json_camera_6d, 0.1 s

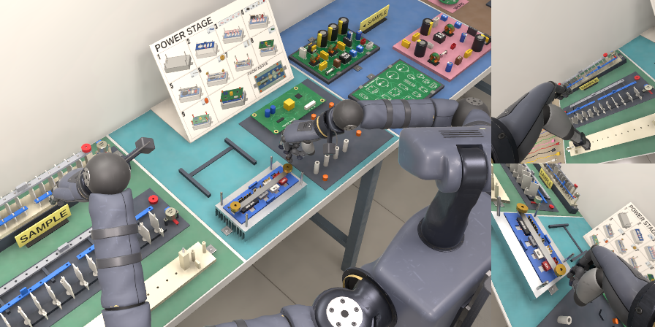R 120 -13 1675, -11 63 77, -95 -29 11, 0, tips 21 44 80, 17 48 125, 6 44 75, -10 40 67, -22 38 59. L -296 87 1223, -1 66 75, 77 48 -41, 96, tips 15 12 123, 21 -106 124, 4 -106 125, -13 -107 122, -28 -104 102. Base. Camera 1333, 1 -66 -75
{"right": {"position": [0.120, -0.013, 1.675], "rotation": [-0.293, 0.716, -0.634, -0.950, -0.292, 0.109], "gripper": 0.000, "thumb": [0.021, 0.044, 0.080], "index": [0.017, 0.048, 0.125], "middle": [0.006, 0.044, 0.075], "ring": [-0.010, 0.040, 0.067], "little": [-0.022, 0.038, 0.059]}, "left": {"position": [-0.296, 0.087, 1.223], "rotation": [0.636, -0.576, 0.513, 0.771, 0.483, -0.414], "gripper": 0.096, "thumb": [0.015, 0.012, 0.123], "index": [0.021, -0.106, 0.124], "middle": [0.004, -0.106, 0.125], "ring": [-0.013, -0.107, 0.122], "little": [-0.028, -0.104, 0.102]}, "base": [0.000, 0.000, 0.000]}

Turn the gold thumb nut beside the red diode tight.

{"right": {"position": [0.126, -0.004, 1.670], "rotation": [-0.293, 0.716, -0.633, -0.950, -0.293, 0.109], "gripper": 0.000, "thumb": [0.021, 0.045, 0.080], "index": [0.017, 0.048, 0.125], "middle": [0.006, 0.044, 0.075], "ring": [-0.010, 0.040, 0.067], "little": [-0.022, 0.038, 0.059]}, "left": {"position": [-0.296, 0.087, 1.223], "rotation": [0.636, -0.576, 0.513, 0.771, 0.483, -0.414], "gripper": 0.096, "thumb": [0.015, 0.012, 0.123], "index": [0.021, -0.106, 0.124], "middle": [0.004, -0.106, 0.125], "ring": [-0.013, -0.107, 0.122], "little": [-0.028, -0.104, 0.102]}, "base": [0.000, 0.000, 0.000]}
